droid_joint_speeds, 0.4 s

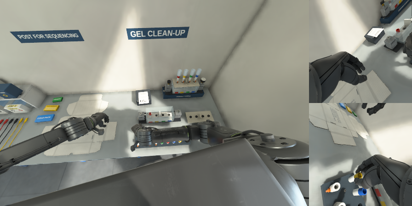R joints 27 22 -82 108 -3 -70 62, 347 42 866, 0 0 -100, 90 43 0, 10, tips 13 28 104, 20 50 105, 5 51 105, -8 34 53, -18 33 49. L joints 49 67 -84 130 24 -55 63, 412 198 980, 0 0 -100, -96 29 0, 12, tips 12 -27 105, 20 -52 105, 6 -51 105, -8 -34 55, -18 -33 50. Torso joints 873. Base. Head -14 56. Camera 122 -16 1530, 54 -14 -83, -24 -97 0

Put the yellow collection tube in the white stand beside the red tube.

[0.33, 0.16, 0.01, 0.44, 0.33, -0.40, 0.11, 1.00, -0.002, 0.002, -0.002, 0.000, -0.006, 0.000, -0.001, -0.007, -0.001, 0.000, 0.000, -0.003, -0.001, 0.000, -0.004, 0.00, 0.00, 0.00, 0.00, 0.00, 0.00, 0.00, 0.84, 0.000, 0.000, 0.000, 0.000, 0.000, 0.000, 0.000, 0.000, 0.000, 0.000, 0.000, 0.000, 0.000, 0.000, 0.000, 0.001, 0.000, 0.000, 0.000, 0.00, 0.00]
